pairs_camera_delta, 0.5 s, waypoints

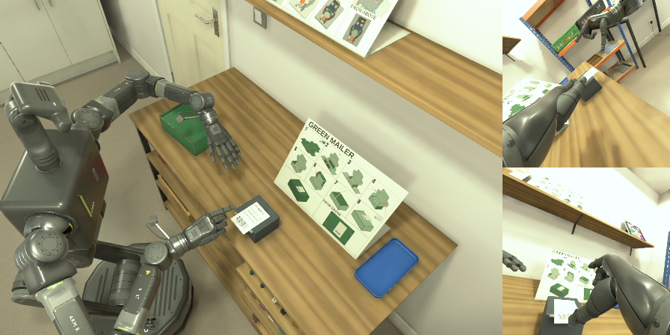R -90 152 1078, 60 -16 78, 61 -54 -58, 71, tips 15 -12 123, 15 105 124, 6 44 74, -10 40 66, -22 39 59. L -120 -33 1313, 13 79 60, -47 -49 74, 30, tips 55 -104 74, 27 -143 97, 4 -154 102, -17 -145 97, -40 -123 85. Base. Camera 1932, 0 -63 -78

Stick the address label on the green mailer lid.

R: position x=+5 y=+27 z=+31 rotation rx=-0.1 ry=+0.3 rz=+0.4 grip=-23 thumb thumb_x=+0 thumb_y=+18 thumb_z=+1 index index_x=+0 index_y=-14 index_z=+2 middle middle_x=+0 middle_y=+0 middle_z=+1 ring ring_x=+0 ring_y=+0 ring_z=+0 little little_x=+0 little_y=+0 little_z=+0 | L: position x=+0 y=+0 z=+0 rotation rx=-0.1 ry=+0.0 rz=+0.0 grip=-1 thumb thumb_x=+0 thumb_y=+0 thumb_z=+0 index index_x=+0 index_y=+0 index_z=+0 middle middle_x=+0 middle_y=+0 middle_z=+0 ring ring_x=+0 ring_y=+0 ring_z=+0 little little_x=+0 little_y=+0 little_z=+0 | base forward=+0 left=+0 turn_left=+0.0
